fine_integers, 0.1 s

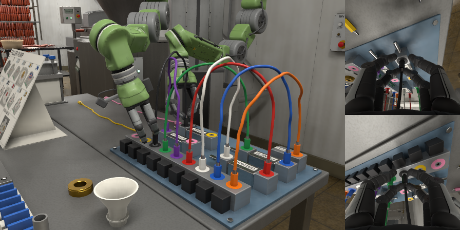R 587 -287 87, -3 33 -94, -99 -13 -1, 23, tips 18 -19 146, 18 20 146, -18 16 146, -18 -3 146. L 409 -155 79, 37 3 -93, -13 99 -3, 23, tips 18 20 147, 18 -19 146, -18 -11 147, -18 8 146. Base. Camera 1322 -343 355, -95 15 -29, 16 99 0
58708,-28708,8662,-21716,18988,3609,2316,1842,-1925,14642,1842,1990,14647,-1842,1584,14633,-1842,-327,14594,40926,-15464,7939,-1891,27563,-1,2314,1842,1968,14677,1842,-1946,14632,-1842,-1088,14669,-1842,827,14618,0,0,0

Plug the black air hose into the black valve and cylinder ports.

58582,-28747,7185,-21732,19016,3683,2330,1842,-1910,14704,1842,2001,14642,-1842,-3823,9844,-1842,4641,9215,40901,-15312,7473,-1865,27869,138,2304,1842,1976,14675,1842,-1967,14634,-1842,4393,9389,-1842,-4492,9429,2,-8,-5
